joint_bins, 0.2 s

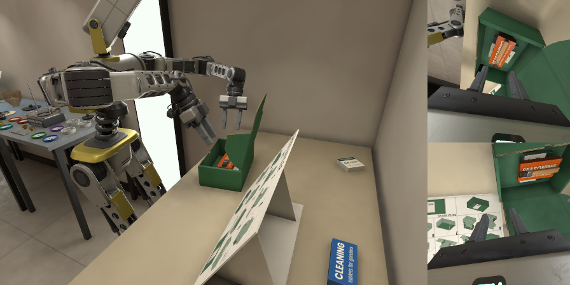R joints 101 31 -102 118 64 -75 86, 458 -66 210, 50 6 -86, -11 99 1, 45. L joints 78 49 -82 96 101 -72 -39, 470 143 169, 0 -44 -90, 99 11 -5, 45. Torso joints 422. Base. Camera 725 -754 548, -31 84 -43, 94 33 -4

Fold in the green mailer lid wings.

126 123 128 123 116 129 136 105 156 120 124 119 122 85 160 105 128 128 128 128
